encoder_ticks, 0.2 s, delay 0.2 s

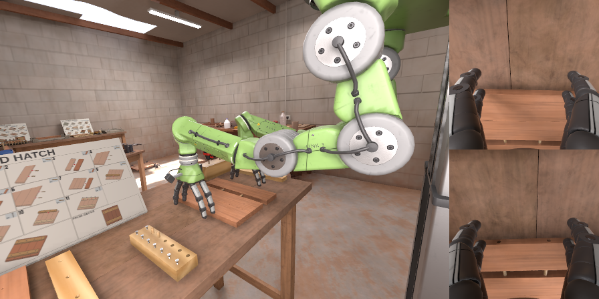R joints -16 -10 66 53 125 141 -38, 497 -77 37, 0 0 -100, -100 1 0, 126, tips 18 -74 147, 18 74 147, -18 74 147, -18 -74 147. L joints 5 -19 85 38 133 131 -53, 499 234 39, 0 0 -100, 100 -1 0, 126, tips 18 74 146, 18 -74 147, -18 -74 147, -18 74 147. Torso joints 683. Base. Camera -12 627 364, 65 -73 -21, -75 -66 -6
1864,1938,2805,2649,3471,3654,1614,126,18,-74,147,18,74,147,-18,74,147,-18,-74,147,2105,1835,3011,2479,3557,3536,1446,126,18,74,146,18,-74,147,-18,-74,147,-18,74,147,683,0,0,2048

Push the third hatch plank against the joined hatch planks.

1864,1943,2771,2661,3493,3625,1636,126,18,-74,147,18,74,147,-18,74,147,-18,-75,147,2101,1842,2977,2489,3575,3507,1469,126,18,74,146,18,-74,147,-18,-74,147,-18,73,147,683,0,0,2048
